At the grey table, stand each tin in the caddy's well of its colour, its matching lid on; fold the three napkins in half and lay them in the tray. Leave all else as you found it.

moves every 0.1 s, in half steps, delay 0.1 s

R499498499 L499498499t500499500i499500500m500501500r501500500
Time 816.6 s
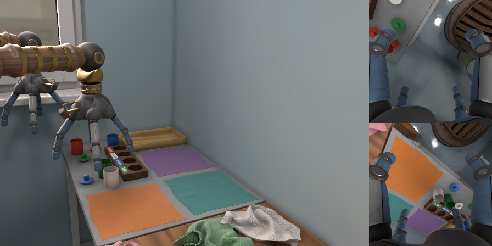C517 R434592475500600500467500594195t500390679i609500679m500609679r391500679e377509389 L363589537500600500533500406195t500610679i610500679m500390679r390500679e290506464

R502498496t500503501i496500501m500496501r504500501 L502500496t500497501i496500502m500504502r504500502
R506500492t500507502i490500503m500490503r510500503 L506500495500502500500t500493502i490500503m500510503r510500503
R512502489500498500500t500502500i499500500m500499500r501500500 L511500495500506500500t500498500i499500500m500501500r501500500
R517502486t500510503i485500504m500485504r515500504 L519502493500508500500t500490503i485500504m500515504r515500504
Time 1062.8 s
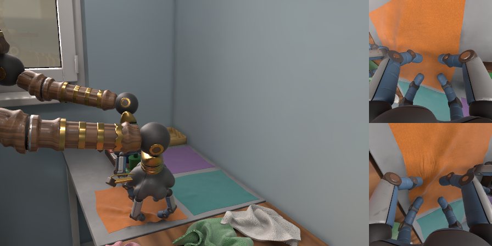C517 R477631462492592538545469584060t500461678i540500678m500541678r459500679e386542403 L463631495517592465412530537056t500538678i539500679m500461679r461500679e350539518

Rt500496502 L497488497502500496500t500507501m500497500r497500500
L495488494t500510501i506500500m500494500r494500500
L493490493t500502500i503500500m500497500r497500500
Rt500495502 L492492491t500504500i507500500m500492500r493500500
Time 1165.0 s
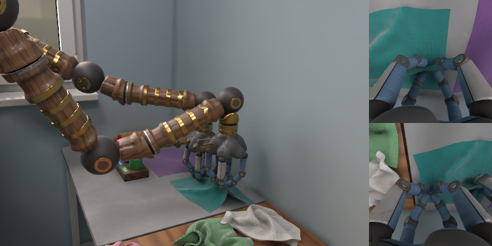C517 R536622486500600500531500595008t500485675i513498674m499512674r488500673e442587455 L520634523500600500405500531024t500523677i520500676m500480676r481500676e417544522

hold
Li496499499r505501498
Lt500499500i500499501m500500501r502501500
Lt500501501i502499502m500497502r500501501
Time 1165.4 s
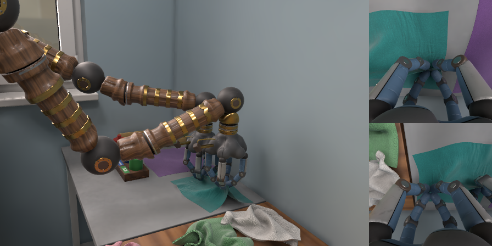C517 R536622486500600500531500595008t500485675i513498674m499512674r488500673e442587455 L520634523501600500405500531015t500520676i516501675m500485674r483499675e417544522

L494500500t500502501i503500502m500496502r499501501
Lm500497502
Lt500501501
hold
Lt500500501i499500500m500501500r501501500
Lt500499500i497500499m500503499r503501499
L496500501t500498499i496500498m500504498r504501498
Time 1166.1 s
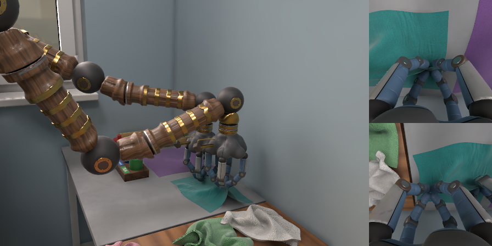C517 R536622486500600500531500595008t500485675i513498674m499512674r488500673e442587455 L520634523501600500405500531018t500520677i517500677m500482677r482499677e417544522

L499502501t500494498i492500496m500508496r509501496
Lt500493497i491500495m500509495r510501495
L496502501
L497502503i492499496r510501495
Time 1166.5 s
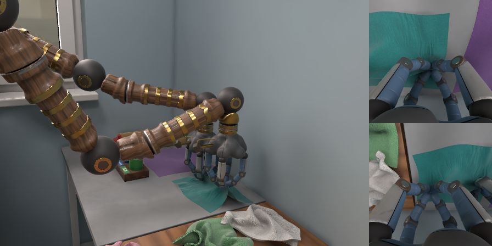C517 R536622486500600500531500595008t500485675i513499674m499512674r488500673e442587455 L521634523500600500405500531010t500517676i514501675m499487674r483499676e418541521

hold
L497502503
hold
Lr510502495
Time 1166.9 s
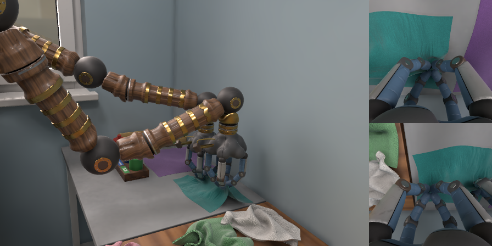C517 R536622486500600500531500595008t500485675i513499674m499512674r488500673e442587455 L522634524500600500405500531009t500517676i514501675m499488673r484498676e420538520

hold
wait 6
L493498501
L491496503
L490494501
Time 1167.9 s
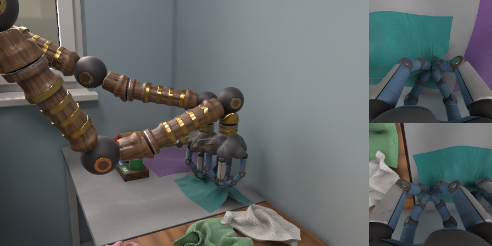C517 R536622486500600500531500595008t500485675i513499674m499512674r488500673e443587455 L522634524501600500405500531008t500516676i513501675m499488673r485498676e419540521

L492490500t500496498
L492486500
L490480498
L490480498m501505498
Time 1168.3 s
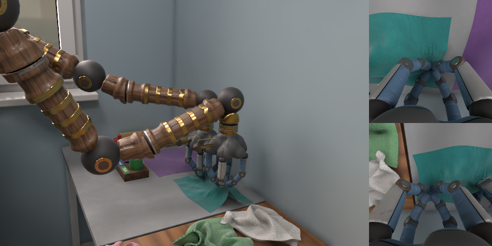C517 R536622486500600500531500595008t500485675i513499674m499512674r488500673e442587455 L521631523501600500405501531007t500515675i513501675m499488673r488500674e417544522

L493480498
L493480498
L492480500
L492480500t500497499
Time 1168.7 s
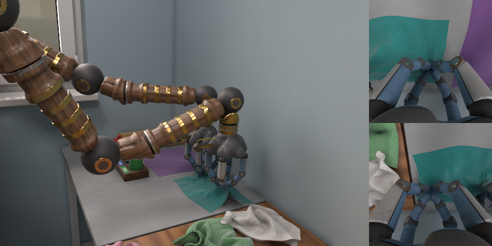C517 R536622486500600500531500595008t500485675i513499674m499512674r488500673e442587455 L521627523501600500405501531006t500515675i513502675m499489673r488500674e415546523

L493480498
L494480500r507500497
L494480500
L493484498i492498496
